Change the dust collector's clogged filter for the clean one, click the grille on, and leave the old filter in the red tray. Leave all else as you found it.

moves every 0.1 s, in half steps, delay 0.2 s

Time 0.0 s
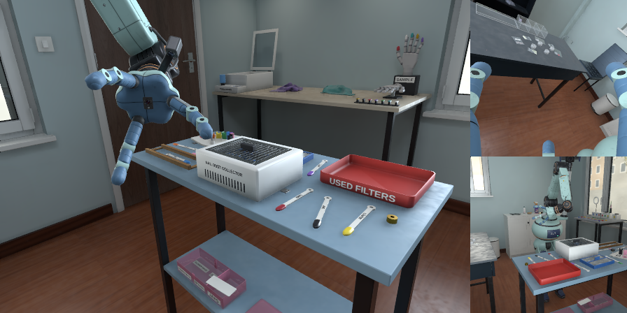C519 R468523341512531406401495485142t500418647i571541647m429541647e420430376

hold
B502498500
B507494500
B514488500
B521481500
B528476500
B533472500
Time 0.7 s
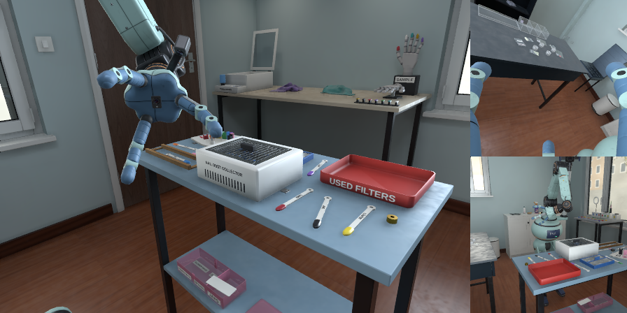C519 R475523342513531406401496485142t500418647i571541647m429541647e427430376

B537468500
B539466500
B540465500
B540465500
B539466501
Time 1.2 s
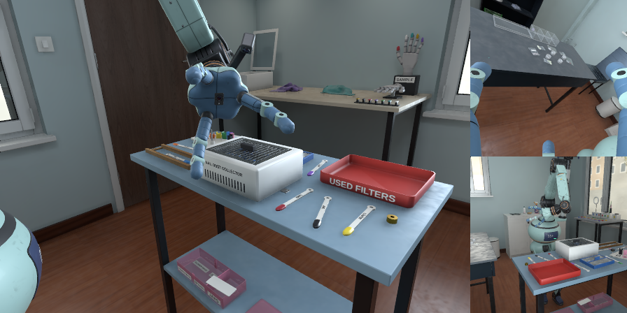C519 R502523344512531406401495485142t500418647i571541647m429541647e454430378

B537468501
B533471500
B528475500
B522480500
B515486500
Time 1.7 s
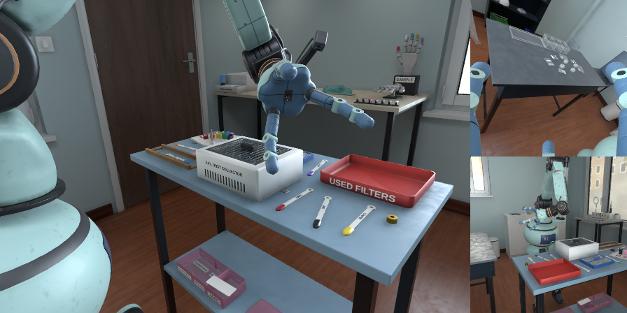C519 R527523345512531406401495485142t500418647i571541647m429541647e479430380

B508493500
hold
hold
hold
hold
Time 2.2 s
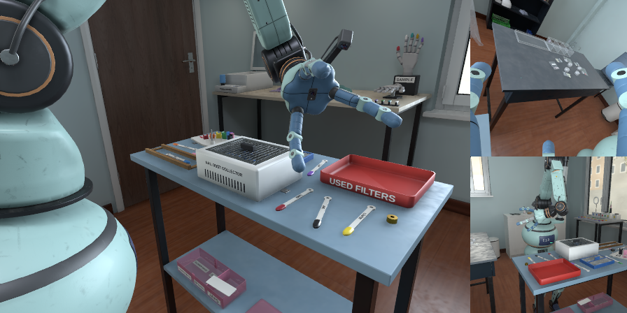C519 R533523346512531406401495485142t500418647i571541647m429541647e484430380

hold
R496500511502502500500t500511500i491495500m509495500
R492502526507504496500t500512500i490494500m510494500
R485502544513510495500t500511500i490495500m510495500
R482502557519514494500t500507499i491495499m509495499
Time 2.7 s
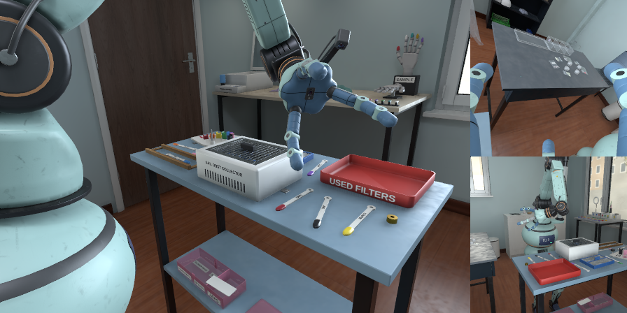C519 R532523348512533406401497487131t500427647i564537647m436537647e484430381

R481504564523516493500t500506500i491495500m509495500
R479504564526518490500t500505500i491494500m509494500
R480504560526520490500t500506500i490494500m510494500
R482504557526520490500t500507500i490494500m510494500
R484506555528520490500t500508500i490494500m510494500
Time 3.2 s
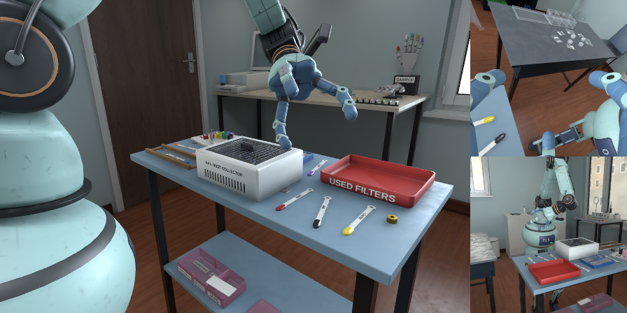C519 R526525365501551414400506502104t500437647i550529647m450529647e479428382

R483506553528520490500t500508500i490494500m510494500
R484506549528520490500t500508500i490494500m510494500
R484506549528520490500t500508500i490494500m510494500
R484506547528520490500t500508500i495498500m505498500
R484506547529520492500t500511500i495497500m505497500
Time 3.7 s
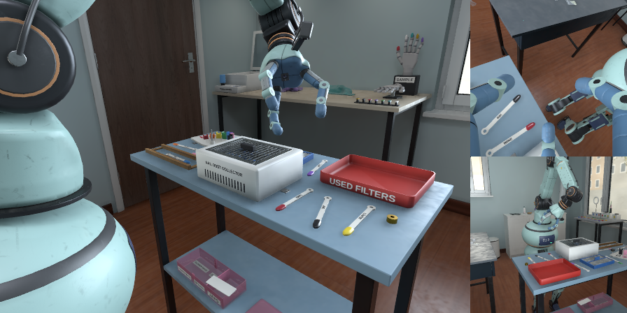C519 R522527380493572431404513523073t500449647i536521647m464521647e476425381

R484506547529518492500t500512500
R486508546528518490500t500503500i494497499m506497499
R484510547528520490500t500515496i479488492m521488492
R484512547528520490500t500505499i494497498m506496498
R482512549528520490500t500516496i486492495m514492495
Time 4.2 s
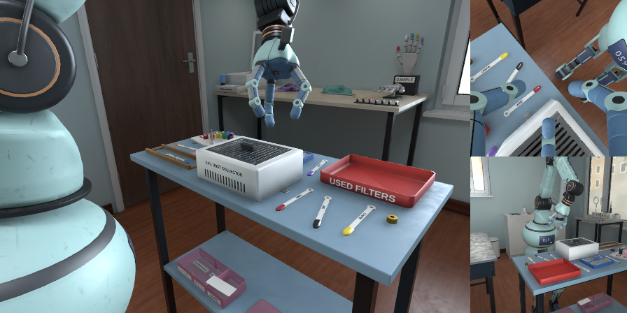C519 R518529394491588453411514543051t500461646i526515646m474515646e471421378

R483514551528520490500t500497502i511506504m489507504
R483516551529520492500m489506503
R481518553529520492500
R480524556528518490500
R478530558526518490500
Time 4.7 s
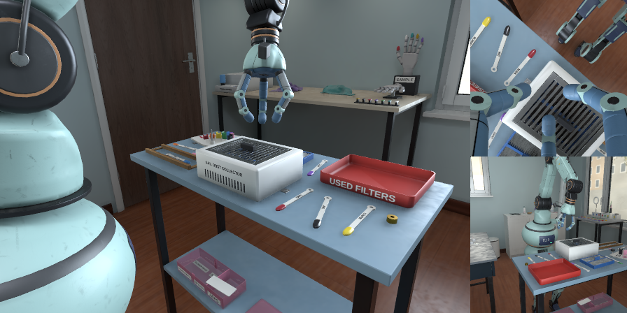C519 R513534408493598479422508562051t500466647i528516647m471516646e467418375

R481532551523516491500
R485534542519512494500
R490528529514508497500
R494520518510506498500
R496510509
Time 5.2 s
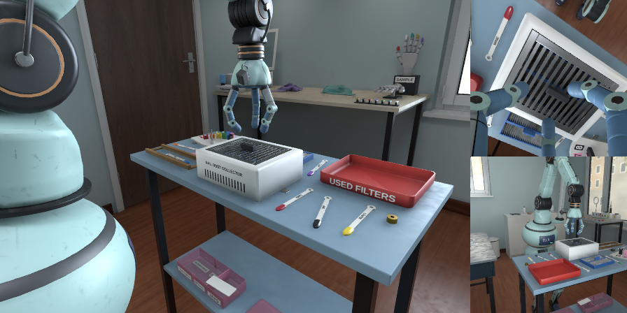C519 R509542421499600498431501572054t500465647i530517647m469517646e466418377

hold
hold
hold
R500512502t500505500i495497500m504498501
R499524506
R500532508t500505500m504498500
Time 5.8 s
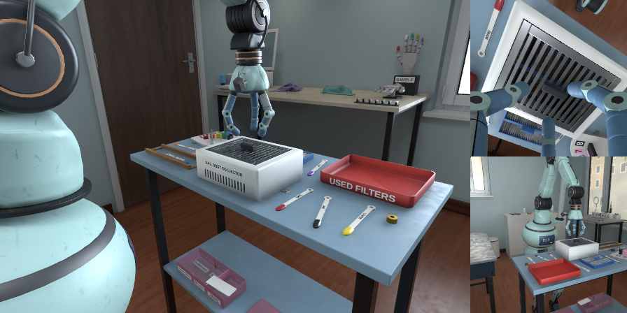C519 R508543423500600500432500573054t500465647i530517647m469517646e467419378

R499536506t500505500i495497500m505497500
R501532504500500498500t500505500i495497500m505497500
R500526500t500505500i495497500m505497500
R500516500t500505500i495497500m505497500
R500510500t500505500i495497500m505497500
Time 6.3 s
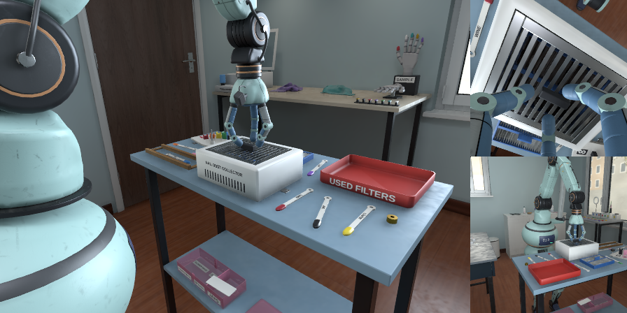C519 R508552424500600500432500573037t500473647i522513647m476514647e471423383

Rt500505500i495497500m505497500
R500502500t500505500i495497500m505497500
Rt500505500i495497500m505497500
Rt500501500i495497500m505497500
Ri495497499m506497499
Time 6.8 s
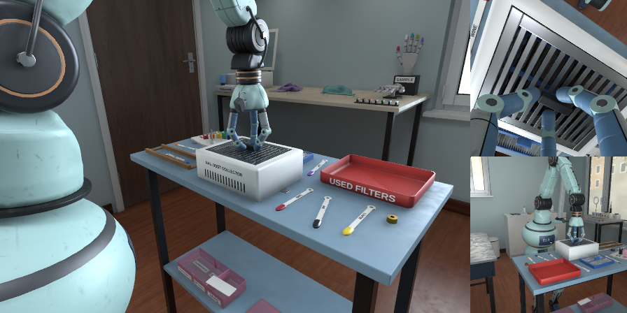C519 R508554424500600500432500573023t500480647i516509647m482510647e471424383

Ri499499499m506497499
Rm505497499
Rt500502499i498499499m501500499
Rt500514493i483490490m514492491
Rt500525486i469483477m527484479
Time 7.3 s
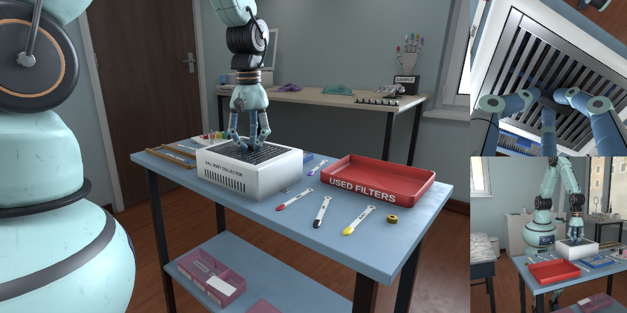C519 R508554424500600500432500573017t500480647i514508647m488507647e471424383

Rt500532480i463479466m535480468
Ri464480467
hold
Rt500529481
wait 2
R500492500
R500488500
R500484500
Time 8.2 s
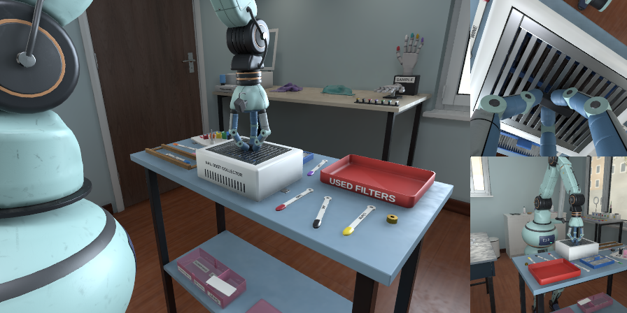C519 R508554424500600500432500573011t500484645i511506646m490505645e471424383

R500480500
R500488498
R500490500
R500490500t500524484m535484469
R500488500
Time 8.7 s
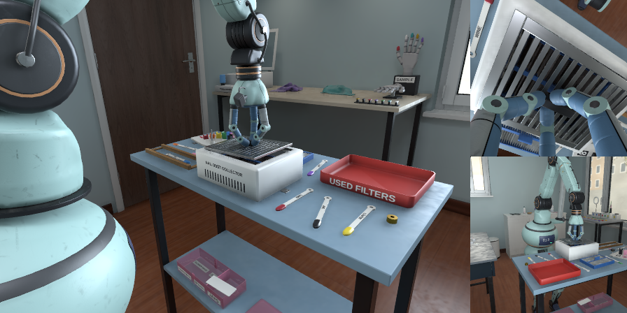C519 R508551424500600500432500573007t500488644i511504645m490504645e470422382

R498482500t500524485i464483468
R495476505
R478478519
R457482536
R437488549t500523485i463483467m536485468
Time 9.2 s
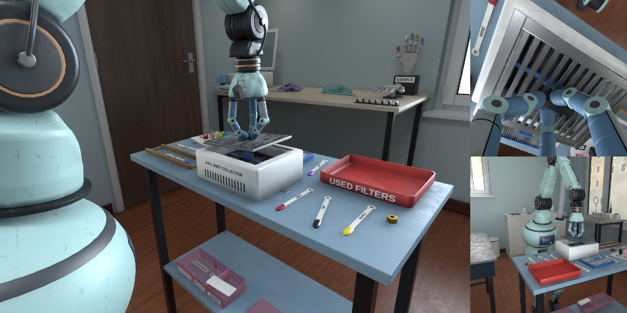C519 R506546426500600500432500573007t500488644i511505645m490504645e467420380

R425494560500498502500
R422498562
R422498562502500502500
R424498562
R422500562503500503500
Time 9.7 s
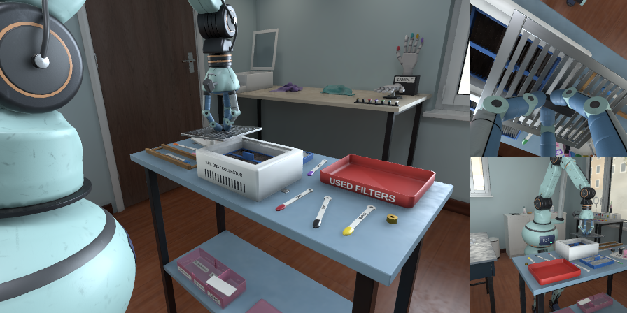C519 R487544441500600500432500573007t500488644i511505645m490504645e460420385

R422504564t500522486i462483466m537485468
R424510562
R426522562502500502500
R431536556
R444552545t500521487i462483465m537485467
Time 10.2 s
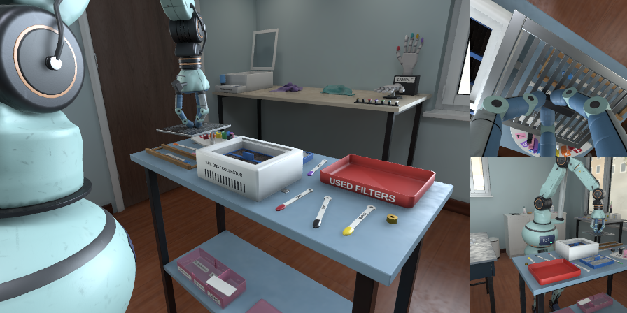C519 R466547459499600501432499573007t500488644i511505645m490504645e454424396

R460562531502500502500
R477560517
R489554507i461484464
R497540503
R500526500500500502500m538486466
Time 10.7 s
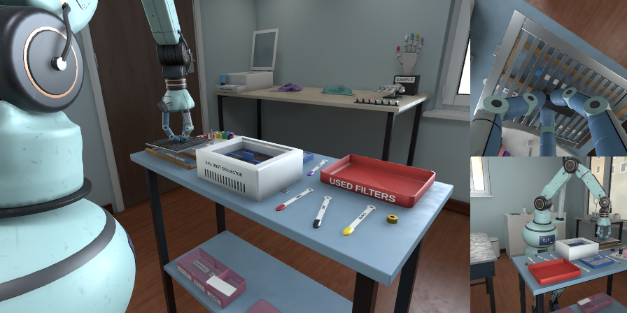C519 R456562466498600502432498573007t500488644i511505645m490504645e452434408

hold
R502502500t500520488i462484465
R500498500502500500500
hold
hold
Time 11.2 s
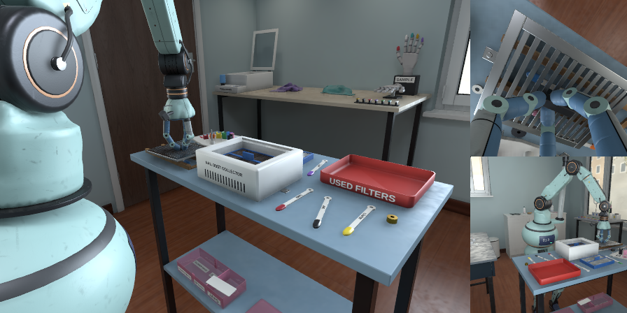C519 R456566466498600502432497573007t500488644i511505645m490505645e453436409

R503506495500500502500
R505510493503500503500t500519489i461484465
R505514493503500503500
R503514495503500503500
R502512498
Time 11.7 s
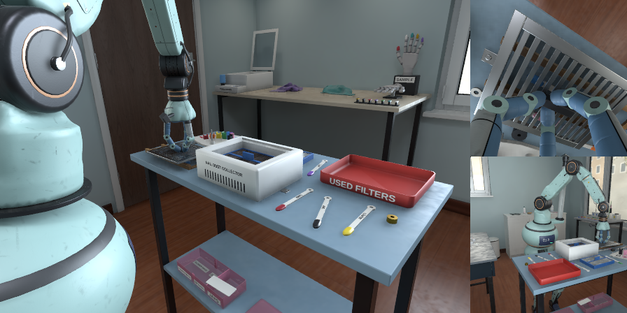C519 R457568465496600504432495573008t500488644i511505645m490505645e454436409

R500508500
R500506500t500518489i461485464m539487465
Ri461485466
Rt500518490m538487467
hold
Rt500513493i470486477m530487477
R500502500t500505498i488496494m512496494
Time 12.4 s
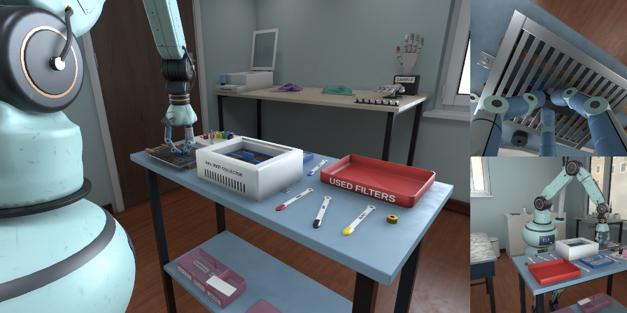C519 R457569465495600504432493573008t500487645i511505645m489504645e454437410

R500500500t500499500i501500500m499500500
R500498500498500498500t500497500i502502500m498502500
R498498500497500495500t500495500i503502500m496502500
R498496500494500493500t500487501i511508500m489508500
R500494500494500493500t500489501i512508500m487509500
Rt500493501i508506500m491506501
R500498500498500498500t500498501i503502501m497503501
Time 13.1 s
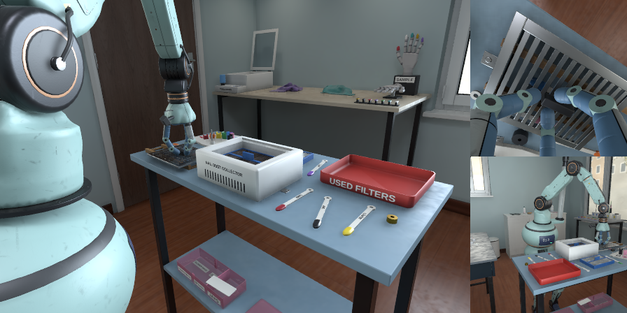C519 R457568465499600501432499573031t500476646i520511646m480511645e453437410

hold
hold
R500488500t500505500i496498500m504498500
R500474500i495497500
R502454498504500499500m504497500
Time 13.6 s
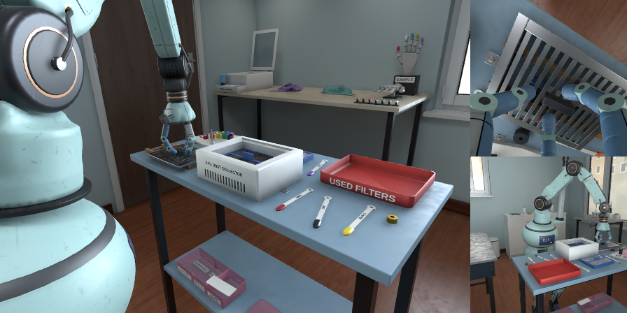C519 R457567465500600500432500573036t500474647i523513647m477514646e453437410

R505436495508500498500t500502499i496498498m503498499
R520426481514500497500t500509496i488493494m511493495
R541430464518500496500t500503499i496498498m503498499
R561448450519500494500t500507497i491495496m509495496
R573468441517500492500t500495503i506503504m496503503
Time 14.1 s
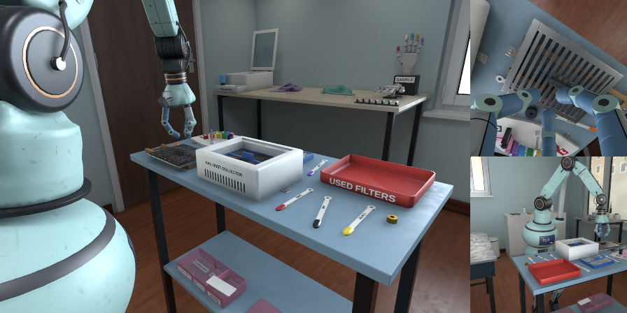C519 R462551461502600510432494573015t500484644i512507643m486508644e453425396

R580484435510502492500i506503503
R580494435505502493500m494503503
R580500435499500494500i503502501
R582500437493500497500
R584500436488502501500
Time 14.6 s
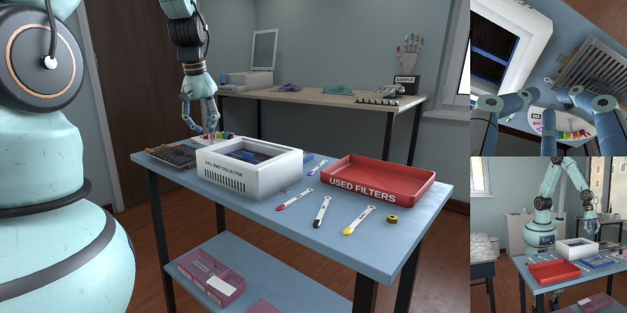C519 R483546445508598518431492572025t500479647i518510646m482510646e457417382

R583500439484502503500
R577506442483500506500
R570512448481500508500
R554522459485500507500
R537530471489500507500
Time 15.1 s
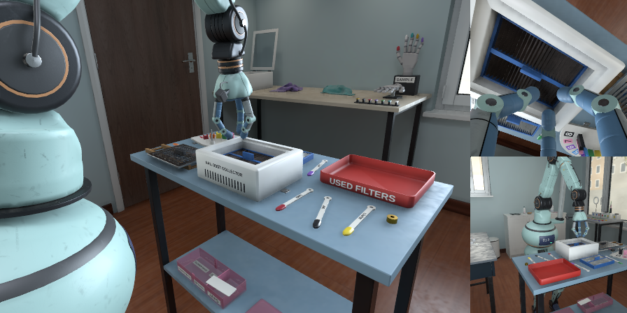C519 R504548428504600506432498573026t500479647i518510646m482510646e466419380

R519530485493500504500
R507524496
R500514500498500500500
hold
hold
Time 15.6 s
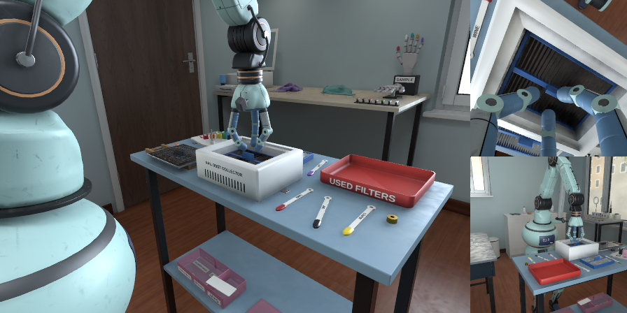C519 R509554424500600500432500573026t500479647i518510646m482510646e472424383

hold
R498512500t500506500i496498500m504498500
R498522502502500500500
R498526502t500506500i496498500m504498500
R500522500t500506500i496498500m504498500
R500516500t500506500i496498500m504498500
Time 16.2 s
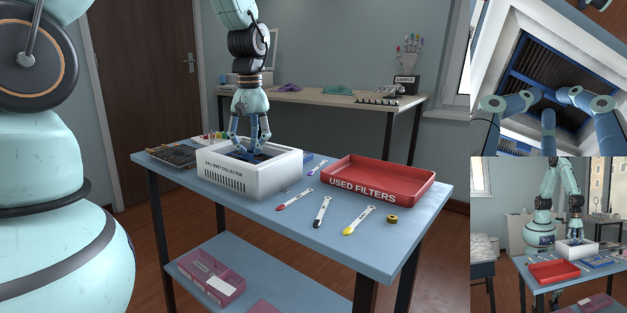C519 R509557424500600500432500573018t500484647i515509647m485509647e473426385

R500512500t500506499i496497500m504498500
Rt500500499i496497500m504497500
Ri496497500m504497500
Ri499500500m504497500
Rt500501499i499500499m501500499
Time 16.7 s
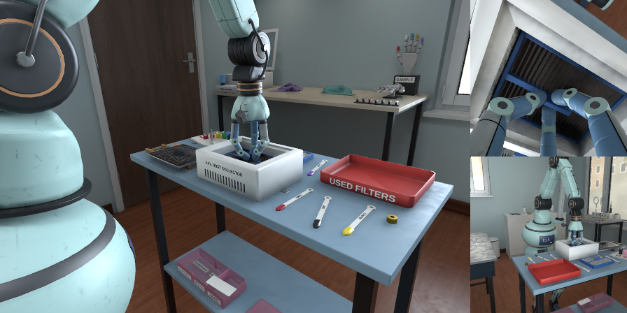C519 R509560424500600500432500573008t500488647i510506647m490506647e474427386

Rt500510496i489495494m510495494
Rt500518491i479489486m519490487
Rt500522487i474486480m525486481
Rt500520488
Ri475487481
R500492500
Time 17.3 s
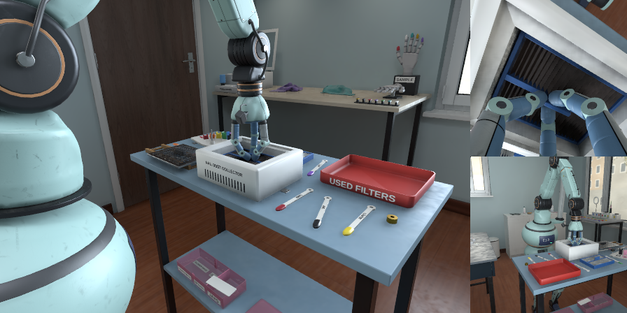C519 R509561424500600500432500573003t500490646i508504646m492503646e474427386

R500480500m524488482
R500468500
R500460500
R500454500
R502452500
R508450498
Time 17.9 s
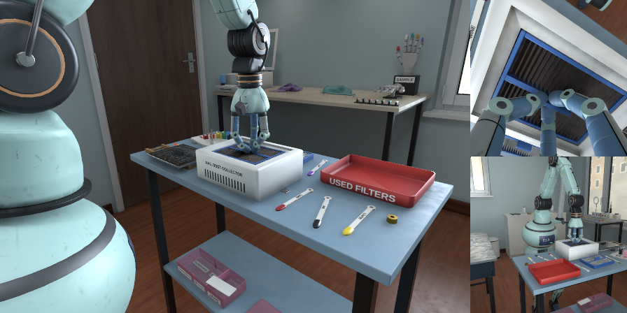C519 R509553424500600500432500573002t500490645i508504646m492504646e470422382

R520452496
R545468492
R573484488
R593494484
R602498479
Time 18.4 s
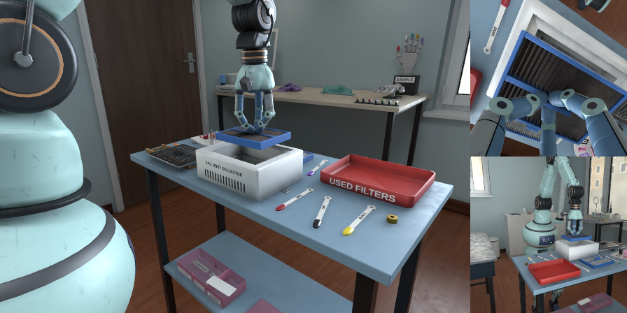C519 R516542422500600501432500573002t500490645i508504646m492504646e470421378

R603500477
R606500479
R606500479500500500500
R606500479
R604500479502500500500
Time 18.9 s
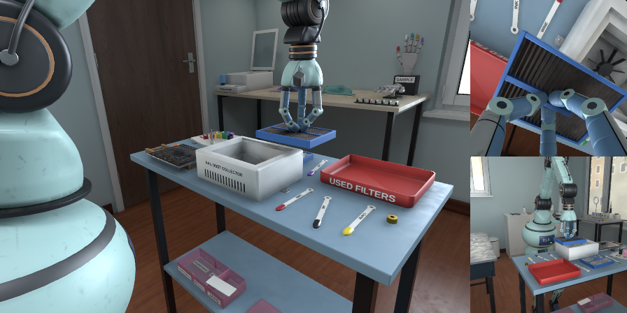C519 R543542416499600501432499573002t500490645i508504646m492504646e485430379

R602502479
R602508479
R600518480
R588536482
R571554486
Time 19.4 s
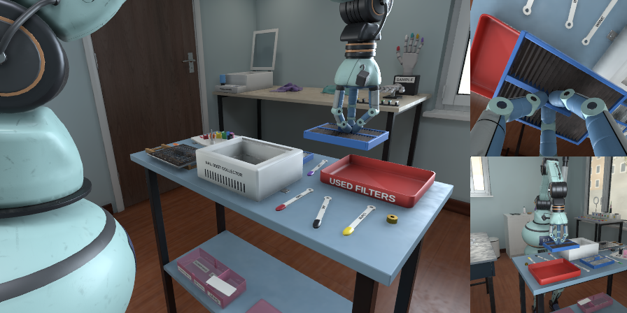C519 R571543410498600501432498573002t500490645i508504646m492504646e502446378

R543560492
R520556498
R506542499
R500528500
R498514500
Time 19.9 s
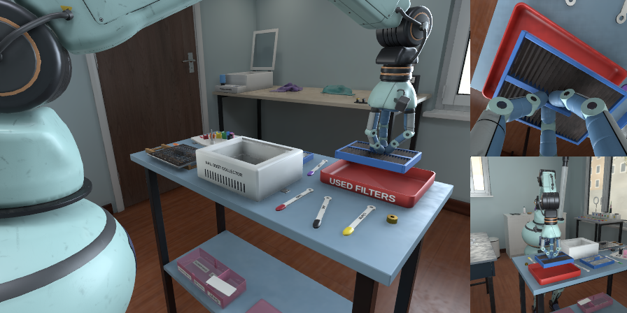C519 R585557408499600501432498573002t500490645i508504646m492504646e511461378

hold
hold
hold
R500508500
R500518500
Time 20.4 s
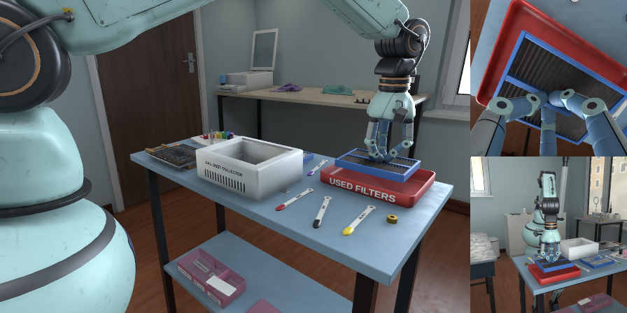C519 R585559408499600501432498573002t500490645i508504646m492504646e511461378

R500528502
R500530502498500500500
R500528500
R500524500
R500516500
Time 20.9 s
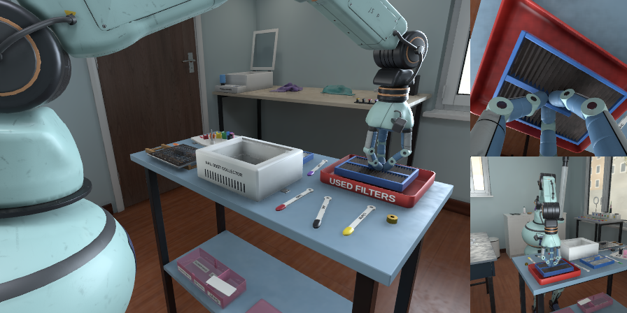C519 R585566408499600500432499573002t500490645i508504646m492504646e512465379

R500512500
hold
R500502500
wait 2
Rt500509495i487493492m513493492
R500500500t500501500i499500500m501500500
Rt500498500i502501500m498501500
R500498500t500496500i503502500m497502500
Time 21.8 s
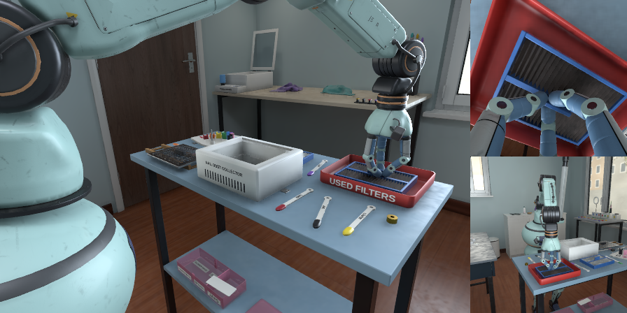C519 R585569408499600501432499573004t500489646i509504646m492504646e513467379

R500498500500500498500t500489500i509506500m490506500
R500496500t500483500i515509500m484510500
Rt500488500i512507500m487508500
Rt500494500i507504500m493505500
hold
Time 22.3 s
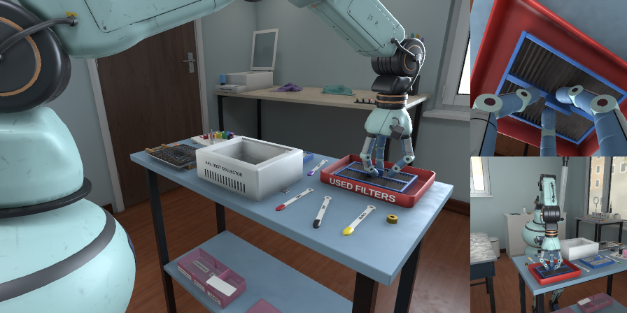C519 R585568408500600500432500573034t500474646i522512646m479512646e512466379

Rt500500501
R500498500t500504501i496498501m503498501
R500488500
R500474500t500505500i496498500m503498500
R498452500503500493500t500503499i497498499m503498499
R493436504505500487500t500509496i489494495m511494495
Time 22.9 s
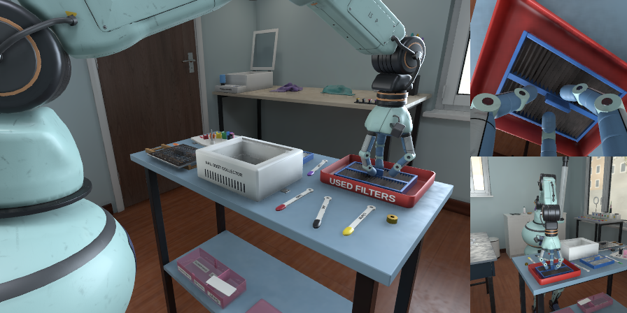C519 R585566408500600500432500573031t500477647i520511647m479512647e512464379

R479428517510500479500t500504498i495497498m504497498
R464434533512498473500t500507497i490495496m509495496
R449450548516498472500t500496503i504503503m496502503
R437468559519498473500i505503503
R429484567518496478500t500495502
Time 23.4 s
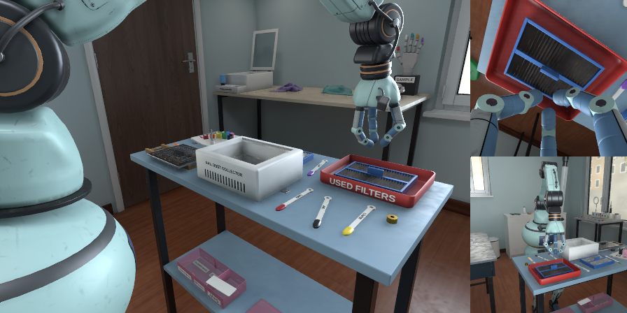C519 R578549415520597510432507573014t500484644i512507644m487507644e498442378

R425494570516496482500
R426498574512496491500
R428500573508496500500
R428502573502496510500
R431502575496496517500
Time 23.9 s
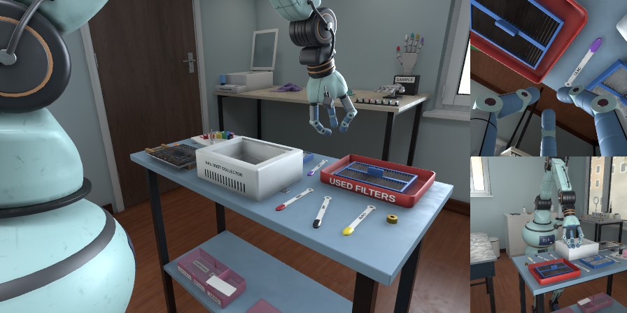C519 R559547434532592523430506572025t500479646i518510647m482510647e485432382

R433508574486496521500
R436518570481496527500
R446536561479498527500
R459550548479498525500
R474556530480498521500
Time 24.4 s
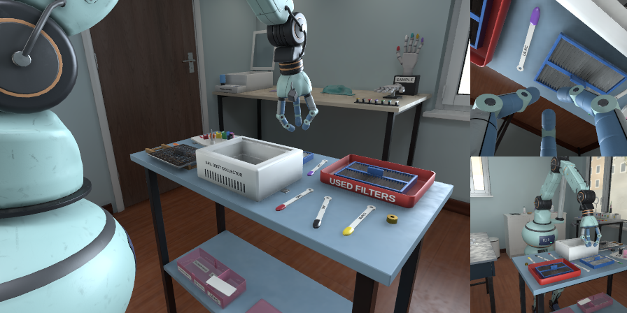C519 R541551453512598512428501569025t500479646i518510647m482510647e483439394

R487554515485498516500
R495542507492500508500
R498528502497500503500
R500514500
hold
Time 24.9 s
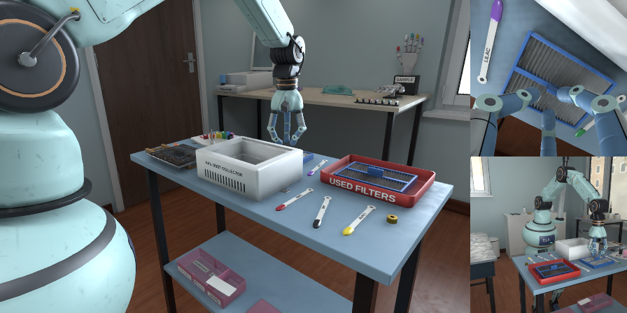C519 R537563457500600500427500568025t500479646i518510647m482510647e488453403

hold
hold
R498510500t500504501i495497500m505497500
R496520501
R498524500t500505500
R498522500500500502500t500506500i495497500m505497500
